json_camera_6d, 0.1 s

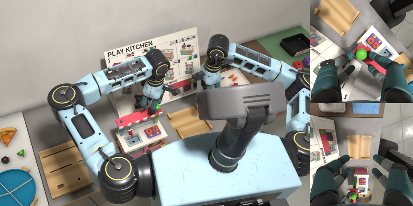R 186 -44 1162, -7 60 79, 46 73 -51, 51, tips 19 -34 130, 19 34 131, -19 34 131, -19 -34 131. L -9 4 1149, -7 60 80, -37 73 -58, 31, tips 19 24 131, 19 -24 131, -19 -24 131, -19 24 131. Base. Camera 1109, 7 -60 -80
{"right": {"position": [0.186, -0.044, 1.162], "rotation": [0.886, -0.324, 0.331, 0.457, 0.727, -0.512], "gripper": 0.051, "thumb": [0.019, -0.034, 0.130], "index": [0.019, 0.034, 0.131], "middle": [-0.019, 0.034, 0.131], "ring": [-0.019, -0.034, 0.131]}, "left": {"position": [-0.009, 0.004, 1.149], "rotation": [0.926, 0.338, -0.170, -0.371, 0.729, -0.576], "gripper": 0.031, "thumb": [0.019, 0.024, 0.131], "index": [0.019, -0.024, 0.131], "middle": [-0.019, -0.024, 0.131], "ring": [-0.019, 0.024, 0.131]}, "base": [0.000, 0.000, 0.000]}

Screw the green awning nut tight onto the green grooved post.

{"right": {"position": [0.186, -0.043, 1.162], "rotation": [0.886, -0.325, 0.330, 0.457, 0.727, -0.512], "gripper": 0.052, "thumb": [0.019, -0.034, 0.130], "index": [0.019, 0.035, 0.131], "middle": [-0.019, 0.035, 0.131], "ring": [-0.019, -0.035, 0.131]}, "left": {"position": [-0.010, 0.013, 1.143], "rotation": [0.967, -0.154, 0.203, 0.244, 0.788, -0.565], "gripper": 0.031, "thumb": [0.019, 0.024, 0.131], "index": [0.019, -0.023, 0.131], "middle": [-0.019, -0.024, 0.131], "ring": [-0.019, 0.024, 0.131]}, "base": [0.000, 0.000, 0.000]}
